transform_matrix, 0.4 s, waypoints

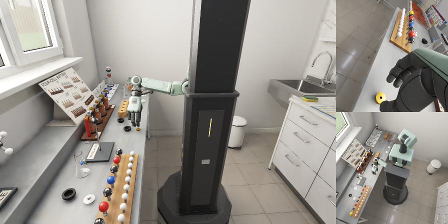R 50 404 65, 0 0 -100, -99 16 0, 42, tips 20 26 149, 30 87 150, 8 87 150, -13 48 80. Base. Camera -968 273 627, 90 -6 -44, -6 -100 1
matrix: -0.161 -0.987 0.002 0.050 -0.987 0.161 -0.004 0.404 0.003 -0.003 -1.000 0.065; gripper: 0.042; thumb: 0.020 0.026 0.149; index: 0.030 0.087 0.150; middle: 0.008 0.087 0.150; ring: -0.013 0.048 0.080
base: 0.000 0.000 0.000

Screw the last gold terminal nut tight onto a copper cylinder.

matrix: -0.170 -0.985 0.009 0.052 -0.985 0.170 0.000 0.404 -0.002 -0.008 -1.000 0.034; index: 0.030 0.086 0.150
